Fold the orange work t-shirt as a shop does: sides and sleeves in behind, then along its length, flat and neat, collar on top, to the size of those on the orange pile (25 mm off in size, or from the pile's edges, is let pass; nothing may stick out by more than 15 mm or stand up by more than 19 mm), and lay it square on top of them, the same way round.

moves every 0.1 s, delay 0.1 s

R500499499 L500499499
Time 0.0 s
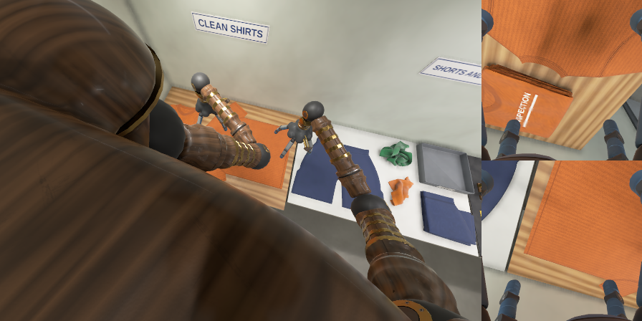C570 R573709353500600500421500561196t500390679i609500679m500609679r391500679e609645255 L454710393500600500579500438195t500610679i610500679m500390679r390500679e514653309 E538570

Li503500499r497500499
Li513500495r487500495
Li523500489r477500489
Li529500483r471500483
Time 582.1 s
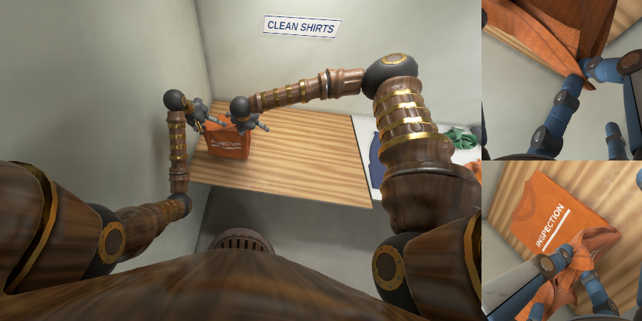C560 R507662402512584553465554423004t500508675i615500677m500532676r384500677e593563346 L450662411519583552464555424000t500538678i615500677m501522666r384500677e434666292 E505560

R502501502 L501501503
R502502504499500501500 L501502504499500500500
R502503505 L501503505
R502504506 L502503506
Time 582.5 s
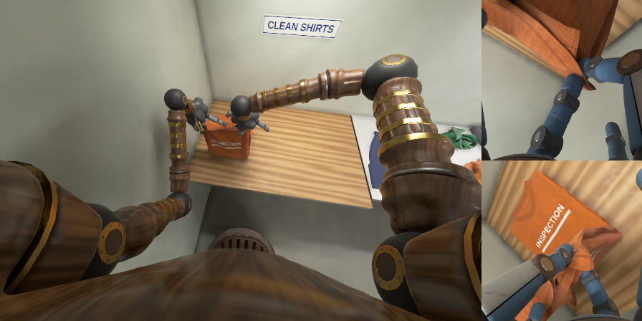C560 R508663404512584552464553423004t500508675i615500677m500532676r384500677e594564346 L451663413519584551464554424000t500538678i615500677m501522666r384500677e434666293 E505560

R501504506 L502503506499499500500
R501503506499500500500 L501504506
R502504507 L501505507499500500500
R502505508499500501500 L502505508
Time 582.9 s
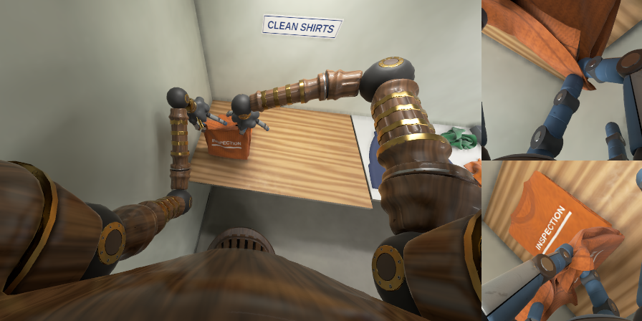C560 R508665407512585551464552422004t500509674i615500677m500532676r384500677e593565346 L451665416518585550465553423000t500538678i615500677m501522666r384500677e434665295 E505560

R502506509499500501500 L502505509499500501500
R503506509499499501500 L502506509499500501500
R503507509499499501500 L503507509499500501500
R503508509498500500500 L503507509499500500500
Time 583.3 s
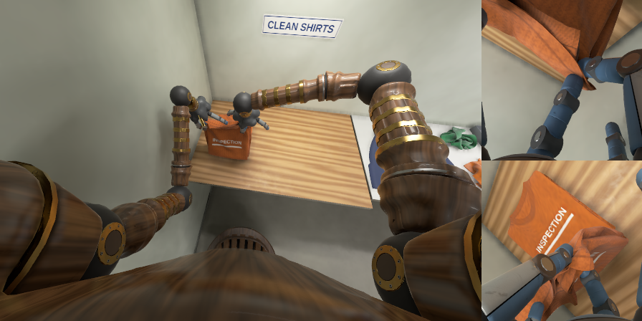C560 R509668411510586550464550421004t500509674i615500677m500532676r384500677e593567346 L452668421518586548464551422000t500538678i615500677m501522666r384500677e434664298 E505560

R502508510 L502507510499500500500
R501508510499500501500 L502508510499500501500
R502509510499500501500 L502509510499500501500
R503509510498500501500e495505501 L502509509498500500500
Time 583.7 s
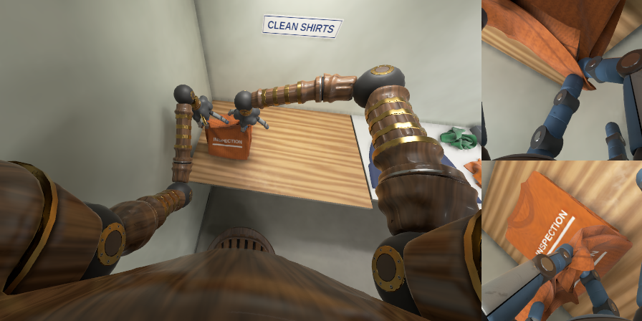C560 R510673416510587547464548420004t500509674i615500677m500532676r384500677e592570346 L453672426517587546464549421000t500538678i615500677m501522666r384500677e434662301 E505560

R502510509 L502509509
R502509510499499500500 L502510510499500501500
R502510509498499500500 L503511509499499501500
R503510509498500501500 L502510509498499501500
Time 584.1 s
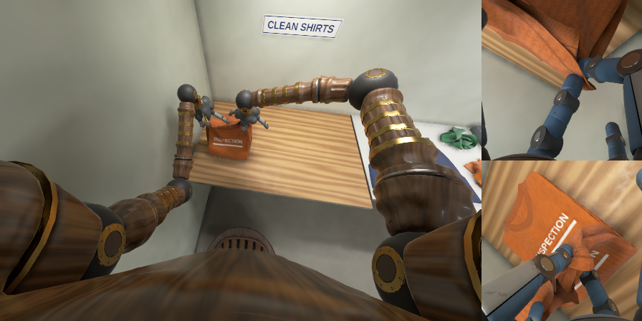C560 R511677421510589545464545418004t500509674i615500677m500532676r384500677e590572346 L454678430516588544464547419000t500538678i615500677m501522666r384500677e434660305 E505560

R503511509 L502509509
R502510509499500501500 L502509509499500500500
R501509508498500501500 L502510508498500500500
R501509507498500501500 L501509508498500501500
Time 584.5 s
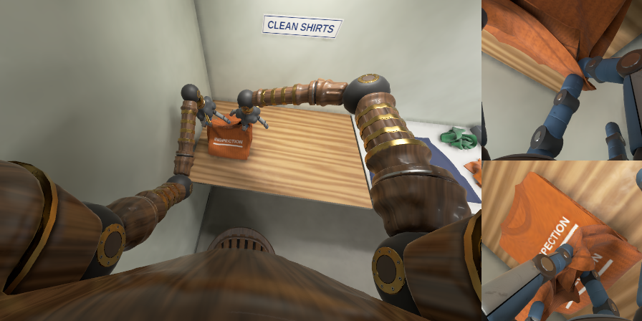C560 R511683426509590542463542417004t500509674i615500677m500532676r384500677e588576346 L454683435516590541464544418000t500538678i615500677m501522666r384500677e434658308 E505560

R502510507 L502509507498500501500
R502509507499500501500 L502509506
R502508506498500501500 L502508507499500500500
R502507506498500500500 L502507506498500501500
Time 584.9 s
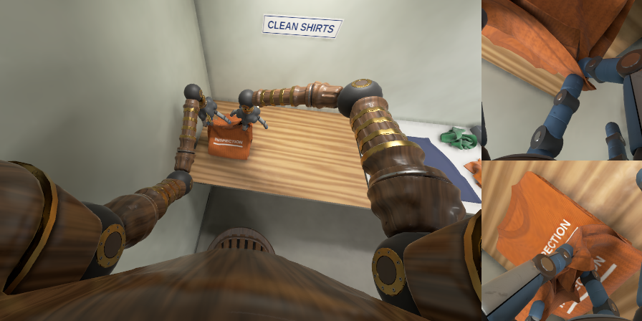C560 R512687429508591540463540416004t500509674i615500677m500532676r384500677e586580346 L455687438515591538464541416000t500538678i615500677m501522666r384500677e435656312 E505560

R502507506498500500500 L502506505
R501506505 L502506505499500500500
R501506504499499501500 L501506505499500500500
R502505503 L501505504499500501500
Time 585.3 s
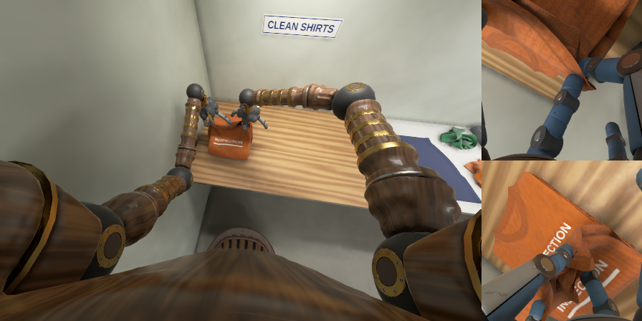C560 R512691432507593537463537415004t500509674i615500677m500532676r384500677e583583346 L455691441514592536463539415000t500538678i615500677m501522666r384500677e435654315 E505560

R502505503499500500500 L501504502499500501500
R501504502e492503500 L501503502
R501502501 L501502502499500500500
R501500501500500501500 L500501501
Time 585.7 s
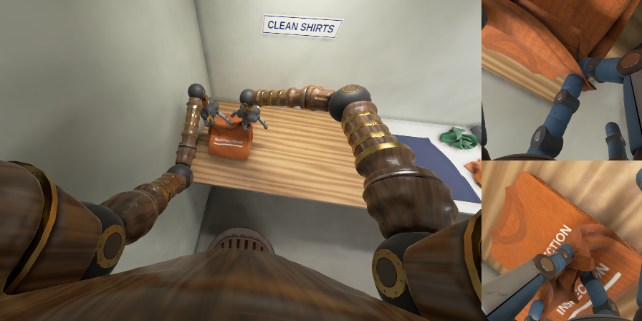C560 R513693434507593536463536414004t500509674i615500677m500532676r384500677e581584346 L456693443513593534463537415000t500538678i615500677m501522665r384500677e435652317 E505560

hold
hold
L501498498
hold
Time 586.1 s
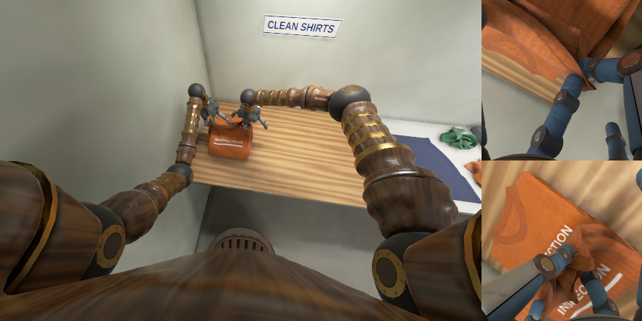C560 R513694434506593536463535414004t500509674i615500677m500532676r384500677e581585346 L456694443513593534463536415000t500538678i615500677m501522665r384500677e435651318 E505560

hold
hold
L501499499
hold
L501498499
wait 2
